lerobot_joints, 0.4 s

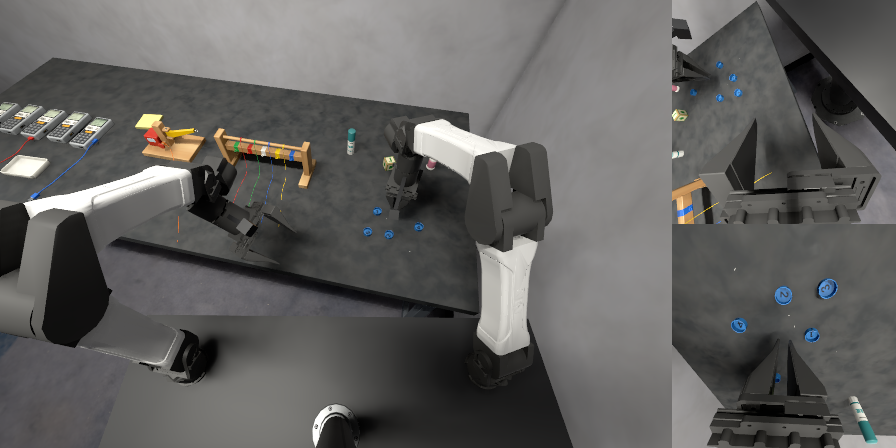R joints 18 39 76 62 95 40, 452 -160 69, 9 -7 -99, 39 92 -3, 12. L joints 9 3 121 55 49 67, 291 119 160, -9 -65 -76, -85 44 -28, 75. Camera 22 1 691, 52 1 -85, 1 -100 0
{"right_j1.pos": 17.9, "right_j2.pos": 39.1, "right_j3.pos": 75.5, "right_j4.pos": 61.8, "right_j5.pos": 95.4, "right_j6.pos": 40.4, "right_grip.pos": 16, "left_j1.pos": 9.1, "left_j2.pos": 2.9, "left_j3.pos": 121.1, "left_j4.pos": 54.7, "left_j5.pos": 49.1, "left_j6.pos": 66.8, "left_grip.pos": 100}

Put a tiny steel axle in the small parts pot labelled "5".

{"right_j1.pos": 17.9, "right_j2.pos": 49.4, "right_j3.pos": 63.9, "right_j4.pos": 68.2, "right_j5.pos": 94.8, "right_j6.pos": 46.7, "right_grip.pos": 16, "left_j1.pos": 9.1, "left_j2.pos": 2.9, "left_j3.pos": 121.1, "left_j4.pos": 54.7, "left_j5.pos": 49.1, "left_j6.pos": 66.8, "left_grip.pos": 100}
